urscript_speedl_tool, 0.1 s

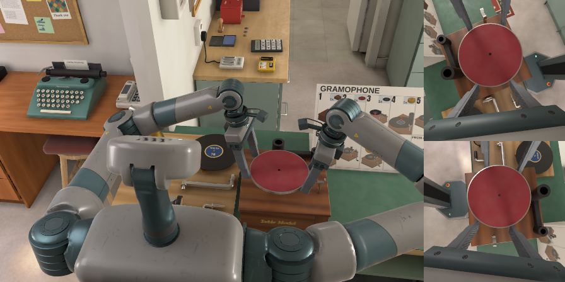R 238 914 842, -22 97 8, 37 0 93, 87. L 69 914 911, 21 97 -8, -36 0 -93, 87. Base. Camera 1940, -4 66 75, 100 6 0

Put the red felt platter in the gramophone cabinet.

speedl(in_tool([0.000, 0.000, 0.000, 0.00, 0.00, 0.00]), a=5) # right
rq_move(84) # right
speedl(in_tool([0.000, 0.000, 0.000, 0.00, 0.00, 0.00]), a=5) # left
rq_move(85) # left
set_base([0.000, 0.000, 0.00])
